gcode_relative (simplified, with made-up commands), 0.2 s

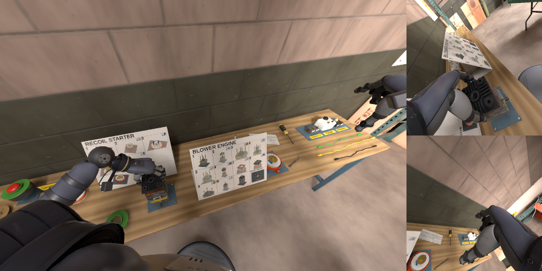R 538 -300 1414, 50 0 -87, 87 0 50, 70, tips 15 -13 123, 15 101 125, 6 43 74, -10 40 66, -22 39 59. L 324 316 1056, -3 -4 -100, -56 83 -1, 82, tips 15 2 124, 24 -95 125, 7 -95 126, -10 -43 56, -22 -42 51. Base. Camera 128 22 1626, 66 19 -72, 27 -96 0

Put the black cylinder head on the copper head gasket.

T2 G91 G1 X-0.7 Y-0.1 Z-11.9 A0.0 B0.0 C0.0 S67.2
